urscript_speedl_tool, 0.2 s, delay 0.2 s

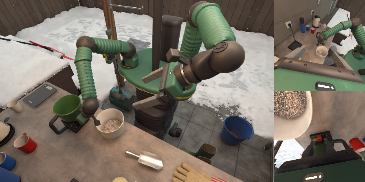R -367 755 513, -46 84 27, -51 0 -86, 40. L -4 367 354, -75 62 22, 26 -3 97, 110. Base. Camera 1750, -4 71 70, 100 6 0

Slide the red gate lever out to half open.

speedl(in_tool([0.009, -0.001, 0.096, 0.04, 0.05, 0.02]), a=5) # right
rq_move(163) # right
speedl(in_tool([0.000, 0.000, 0.000, 0.00, 0.00, 0.00]), a=5) # left
rq_move(0) # left
set_base([0.000, 0.000, 0.00])
